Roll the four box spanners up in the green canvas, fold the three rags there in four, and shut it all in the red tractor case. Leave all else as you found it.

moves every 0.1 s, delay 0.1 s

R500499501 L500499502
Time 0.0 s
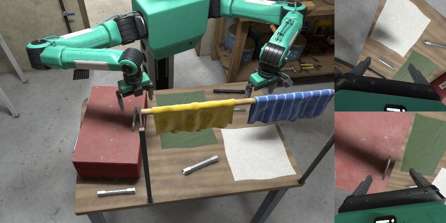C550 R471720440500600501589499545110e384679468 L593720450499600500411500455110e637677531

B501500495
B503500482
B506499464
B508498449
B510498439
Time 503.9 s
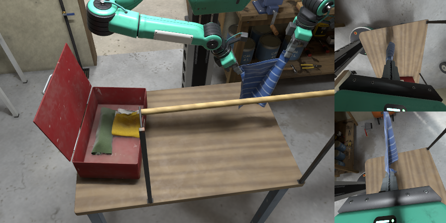C550 R572697462559580506511499401002e449636464 L613679464484599498482495402002e700624514

R493495496499499507500 L503520503502483502500e503509503
R493494496499498507500 L503520503502483502500e503510503
R493495497500498507500 L502520503503484502500e504510503
R493495496499499506500 L502518502502486502500
R494496497499500505500 L503515502502488501500
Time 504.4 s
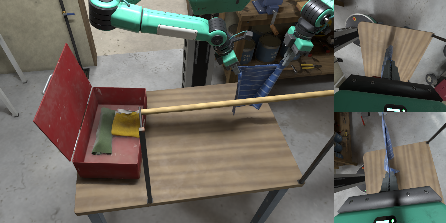C550 R569695460548588507514500401002e452630463 L614690465480598497513500401002e702628517

R495497498500500504500 L503510502502491500500
R495498499500499503500 L502506502501495500500
L502503502500498499500
hold
L502499501
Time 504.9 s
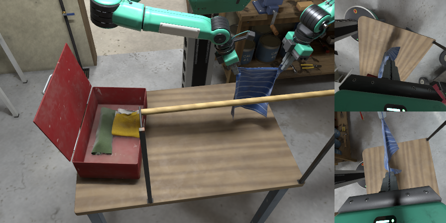C550 R568694459543590507515500401002e453627462 L614694466478598497524502403002e703631518

hold
hold
hold
hold
hold
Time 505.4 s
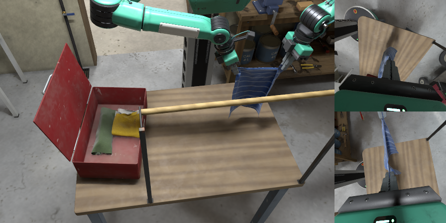C550 R568694459543590507515500401002e453627463 L614694466479598497524502403002e703631518

hold
hold
hold
hold
hold
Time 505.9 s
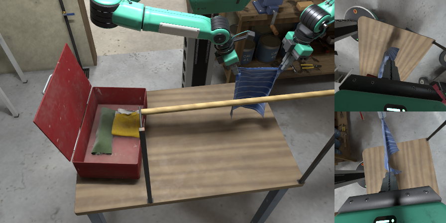C550 R568694459543590507515500401002e453627463 L614694466479598497524502403002e703631518

hold
hold
hold
hold
hold
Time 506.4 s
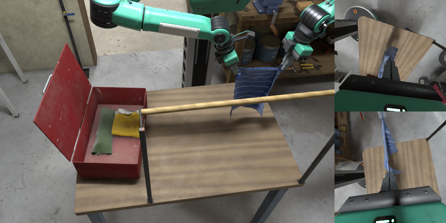C550 R568694459543590507515500401002e453627463 L614694466479598497524502403002e703631518

hold
hold
hold
hold
hold
hold
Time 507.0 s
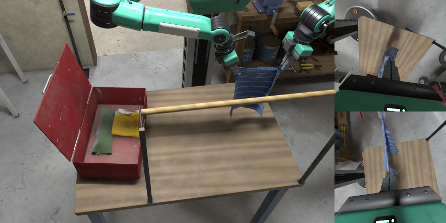C550 R568694459543590507515500401002e453627463 L614694466479598497524502403002e703631518

hold
hold
R500501499 L504501499
R503505497 L507505497500501499500
R508510493 L511511494500502499500
R512515490 L515515491499504499500
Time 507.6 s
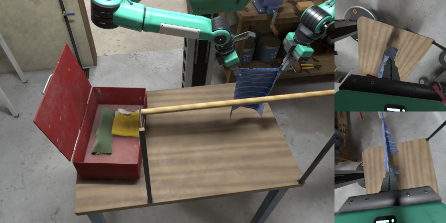C550 R569695458543590507515500401002e454628462 L615695465478598497524502403002e703631518

R516519487 L519520488499505498500
R518522486e520511491 L521523486499505498500
R518523486 L521523485499505499500
R518523486 L521523486499505499500
R516523488 L519523489499504499500e500507500
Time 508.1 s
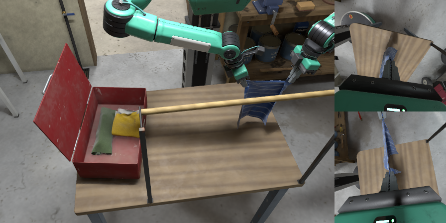C550 R578706451543590507515501401002e465634458 L624706458479598497517501401002e704637520

R512523492 L515523493499504499500
R507522498 L510521498
R502521504 L506520504
R499519510 L502520511499501498500
R497519515 L499519515
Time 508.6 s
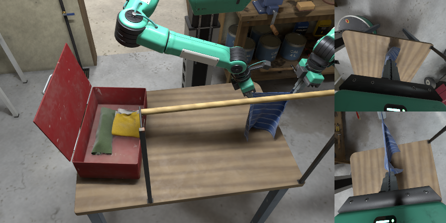C550 R584718448543590507515500401002e473641455 L630718455478598497512500401002e705641521

R495518518 L498518518500501499500
R495517519e498508501 L498517519
R495517520e498508501 L498517520
R495517520e498509501 L499516520
R495515521e499509501 L498516522
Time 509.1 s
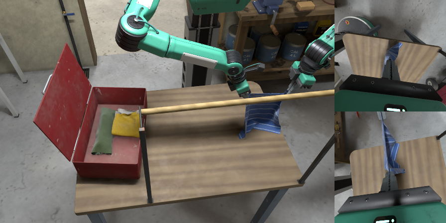C550 R583728457543590507515500401002e473645456 L629728464479598497511499401002e707645524

R494515522e499509501 L498515522
R494514522e500509501 L498514521
R495514522 L498514522e502505505
R495513523 L498513523e502503505
R494513523 L498513523
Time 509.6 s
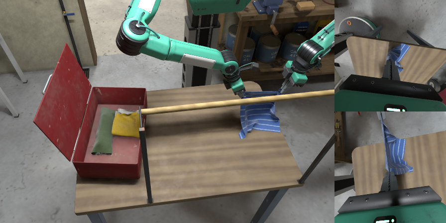C550 R582736468543590507515500401002e473650456 L627736475478598497511499401002e708649528

R494513524 L498513523
R494512524 L498512523
R495511524 L498511524
R495510523 L498511524
R495509521 L499509521
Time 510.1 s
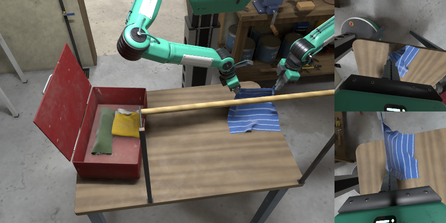C550 R580743479543590507515500401002e473657457 L625743486478598497511499401002e710652532

R495507517 L499507516
R496504511 L500505510
R496502507 L500503506
hold
hold
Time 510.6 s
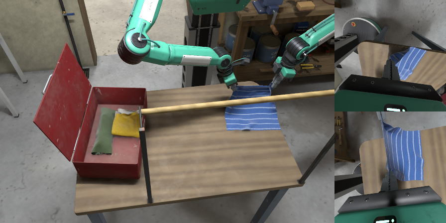C550 R579746486543590507515500401002e473663459 L624746494478598497511500401002e711654535

R498499501
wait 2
R499497502 L503497502e500495498
R501495503e502496498 L504495504
R504492504e504495497 L507492507
R506491506e507496497 L509491509
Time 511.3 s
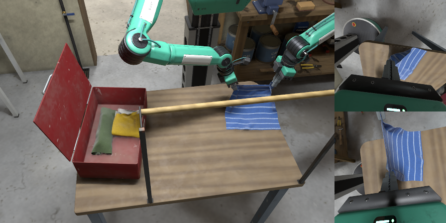C550 R580745487543590507515500401002e473662458 L625745495478598497511500401002e711653536

R506492508500501500500e507499498 L509493512
R504495510e506501499 L506496514
R502500512 L504500517
R500503513 L502504518
R499504513 L501505517
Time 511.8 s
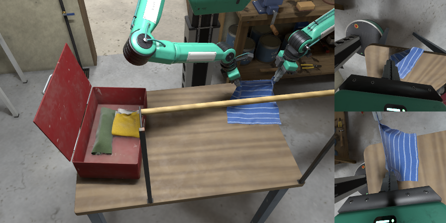C550 R583743492543590506514500401002e477663458 L628743502478598497511499401002e714651543

R499504512 L501505515
R498503509 L501503511
R498501505 L501502507
R498500503
hold
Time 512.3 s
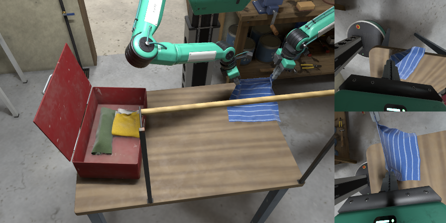C550 R584745496543590506514500401002e479667459 L628745507478598497511499401002e715652546

hold
hold
R496501501 L500501499
R494503500 L498503497
R492505499 L496505493
R490507497 L495507489
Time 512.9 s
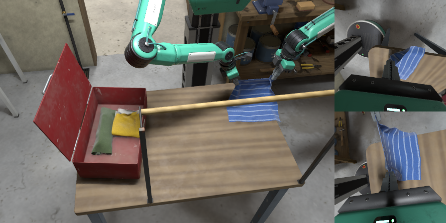C550 R583746496543590506514500401002e478667459 L627746506478598497511499401002e715653545

R490508494 L494507485
R491507490 L495506482
R493505487e493493499 L497505479
R494503485e495490498 L498504478
R495504483 L499504477
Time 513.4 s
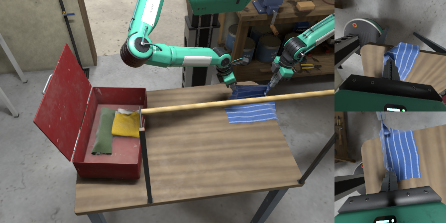C550 R580750490543590506514500401002e474667460 L625750497478598497511500401002e711656537

R495506483 L498505478e491501481
R495508483 L499508478e491501481
R496510484 L499510479
R497511484 L500511480
R497512484 L500511481
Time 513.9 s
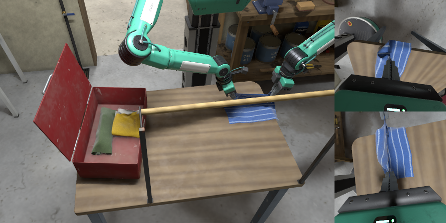C550 R578754482543590506514500401002e473665459 L624754487478598497511500401002e707657529

R497512485 L500512481
R497513486e502499499 L500513483
R497514487e504500499 L500513485
R498514489 L501514487
R498515491 L501515489
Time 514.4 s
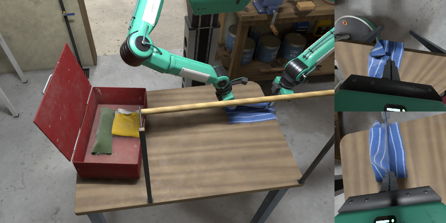C550 R578762473543590506514500401002e475665459 L624762476478598497511500401002e703661522

R498515492 L501515491
R498513493 L501513492
R498511494 L501511493
R498508497 L501508495e494503493
R498504499 L501504497e496500494
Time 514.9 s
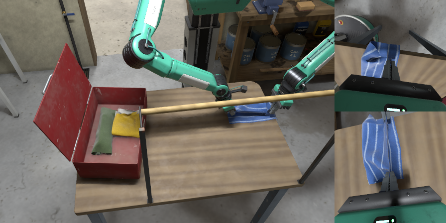C550 R578769469543590506514500401002e477668459 L624769472478598497511500401002e699665519

R498501500
hold
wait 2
R498497502 L501496502
R498493503 L501493503
R498487505 L501487505
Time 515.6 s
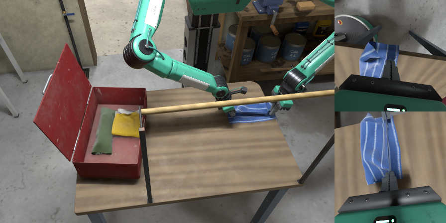C550 R578769468543590506514500401002e477669459 L624769472478598497511500401002e699665518

R498481506e497488497 L502481506
R499476506e496484496 L502476507
R500473506e496483496 L503473508
R501471505e496483496 L503471507
R502468502e497481496 L505468505
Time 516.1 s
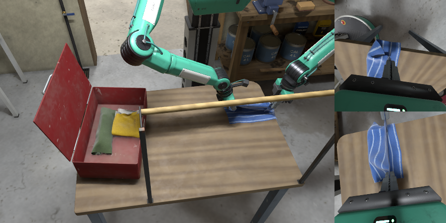C550 R579760470543590506514500401002e475663458 L624760475478598497511499401002e703660522

R503466500e498480496 L506466503
R504465498e498479496 L506465500
R505465497e500479496 L506465499
R505466495e501477496 L507465498
R505467492e501479497 L508466495
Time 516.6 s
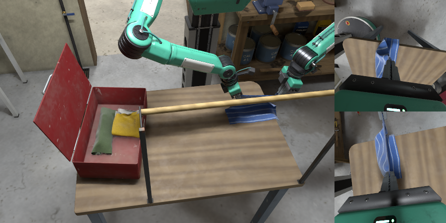C550 R582742469543590506514500401002e475653456 L627742475479598497511499401002e707651527

R506469488e503479497 L508469490
R507472483 L509472485
R507475479 L509474481
R508475477 L510474478
R508476476 L510476477
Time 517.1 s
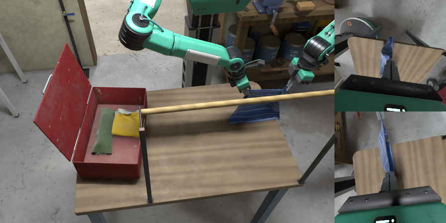C550 R586727462543590506514500401002e476643455 L631727469479598497511499401002e709644529

R508478475 L509477476e496489491
R507480474 L509480475e494490488
R506485473 L508485474e492493485
R505491472 L507490473
R505494471 L507493472
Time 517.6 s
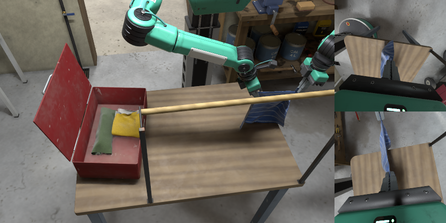C550 R591718448543590506514500401002e479639454 L636718456479598497511499401002e707640525

R505496471e509504499 L506496471
R504501475e509504499 L505500474
R502503479 L505502479
R501508488 L503507489
R499510496 L501509497
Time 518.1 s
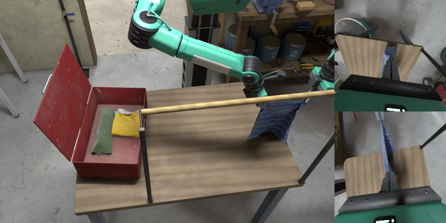C550 R594717434543590507514500401002e484641453 L639718442479598497511500401002e703640517

R497514506 L499514507
R495515511 L497515513
R494515515 L496515518
R493516518 L495515520
R493517519 L495515520
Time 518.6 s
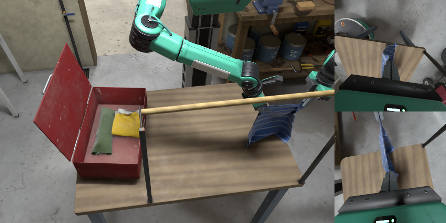C550 R594724436543590506514500401002e484644453 L638725445479598497511499401002e703643518

R493516519 L495516521
R493515519 L495516521
R493516520 L495515522
R492516521 L495515523e502503504
R492516521 L495516523
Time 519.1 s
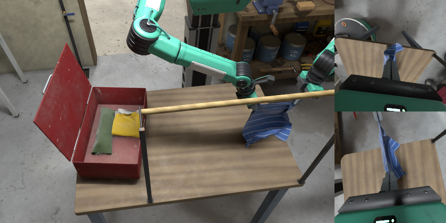C550 R591733446543590506514500401002e482648454 L636733456479598497511499401002e706647522

R492516521 L494516523
R492516521 L494516524
R492516521e496508502 L495516524
R492516522e497509502 L495516523
R492516522e497510502 L494516523
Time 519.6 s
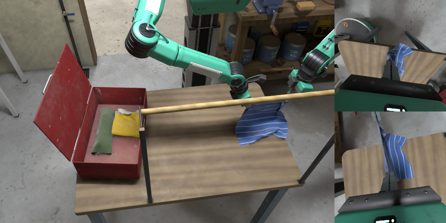C550 R588742457543590506514500401002e481652455 L633742467479598497511499401002e707650526

R491516522e497510502 L494516523
R492516521 L495516523
R492517522 L495516523
R492517522 L495516523
R493515521 L496516522
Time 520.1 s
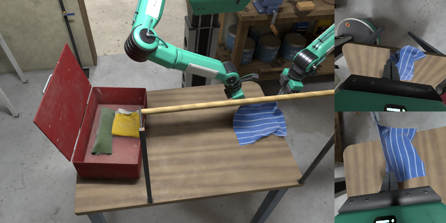C550 R585751468543590506514500401002e480657456 L629751479478598497511499401002e708654529

R495509514 L497510515
hold
hold
hold
hold
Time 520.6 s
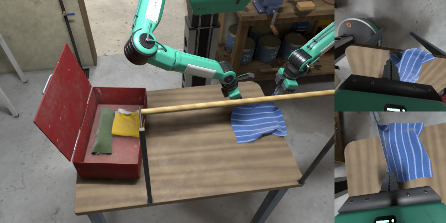C550 R584755473543590506514500401002e479662457 L628755485478598497511499401002e708657531

hold
R496506510 L499507510
R493514519 L497514519e499506501
R492517523 L495517523
R492516522 L495516522
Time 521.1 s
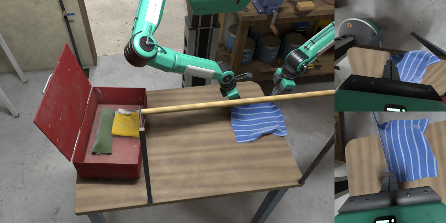C550 R582759478543590506514500401002e478665458 L627759490478598497511499401002e708658531

R492516521e497516506 L495517522
R493516521e497516506 L496516521
R494513518e497514506 L497513518
R494510513e496511505 L498510514e499510506
R495505508e497506503 L498506509e499510506
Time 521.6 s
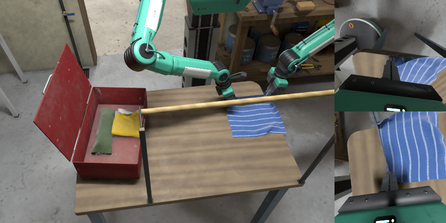C550 R580767488543590506514500401002e477674462 L624767500478598497511499401002e708664534

R497502504e498502501 Le499508505
R498500502e499500500 L501500502
Re499499500
L501500501
hold
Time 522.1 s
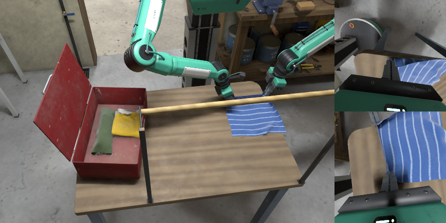C550 R580768489543590506514500401002e477676462 L624768501478598497511499401002e708667536

hold
hold
hold
L501504502
L501507503500501498511
L501506502
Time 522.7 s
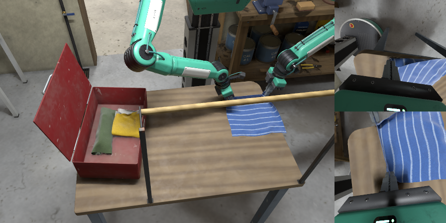C550 R580768489543590506514500401002e477676463 L624769501478598497511499401002e708667536

R498499501500500499500
L499500500500500500500
L499499501500500500511
L499499501
L499499501500500500510
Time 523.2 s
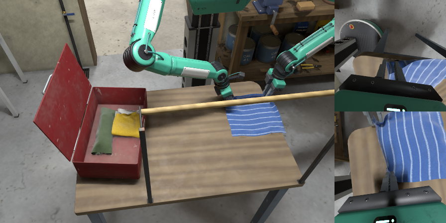C550 R579768489543590506514500401002e476676463 L624770502479598497511500401024e707668536

hold
hold
L501497501499502501500
L504494502498504502503
L508489503497507504500
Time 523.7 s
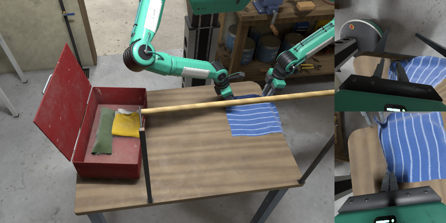C550 R579768489543590506514500401002e476676463 L624770502479598497510499400034e708668536

L511485505497510506500
L513484505496513507500
L513485505495514507503
L511489504494515508500
L508494503494515508500
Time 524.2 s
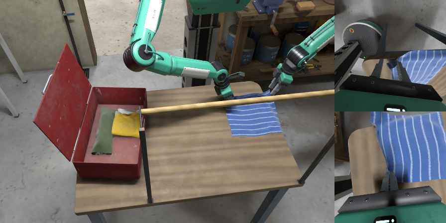C550 R579768489543590506514500401002e476676463 L630764503469595496494493400040e713659546

L506498501494516507500
L505501501494516507500e502493501
L504501501493516507500
L504501501493515506500
L503501502492515506500
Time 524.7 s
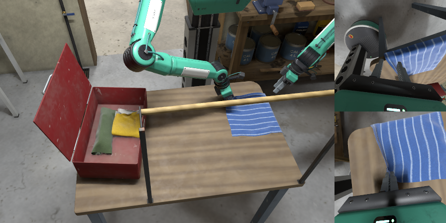C550 R579768489543590506514500401002e476676463 L634763504454589496466478409040e716655551

L503502502491515507500
L504501501491515507500
L504501501491515507500
L504501501491515507500
L504501501490515507500
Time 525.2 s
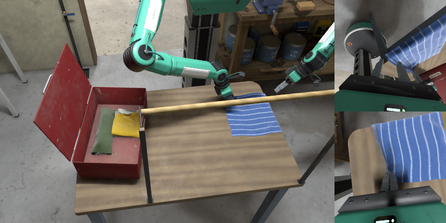C550 R579768489543590506514500401002e476676463 L637764504442582496447459426040e716655555

L504501501489514507500
L503501502489514507500
L503501502489514507500
L504501501488513507500
L505501501488513507500
